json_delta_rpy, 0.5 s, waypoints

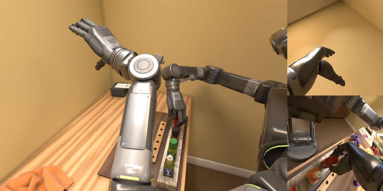R 412 17 139, 0 0 -100, -72 69 0, 38, tips 15 20 125, 24 73 125, 6 73 125, -10 40 66, -21 39 59. L 604 275 487, 94 0 -34, -34 0 -94, 96, tips 15 12 123, 21 -106 124, 4 -106 125, -13 -107 122, -28 -104 102. Camera 199 528 574, 55 -68 -49, -78 -62 -2

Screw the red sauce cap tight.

{"right": {"position": {"x": -0.2, "y": 0.6, "z": 0.2}, "rotation": {"roll": -0.4, "pitch": 0.0, "yaw": 56.3}, "grip": 0.30, "thumb": {"thumb_x": 0.0, "thumb_y": 5.0, "thumb_z": 0.0}, "index": {"index_x": 0.0, "index_y": -5.0, "index_z": 0.0}, "middle": {"middle_x": 0.0, "middle_y": -4.0, "middle_z": 0.0}, "ring": {"ring_x": -0.1, "ring_y": 0.3, "ring_z": -0.3}, "little": {"little_x": -0.4, "little_y": 0.3, "little_z": -0.6}}, "left": {"position": {"x": 0.0, "y": 0.0, "z": 0.5}}}
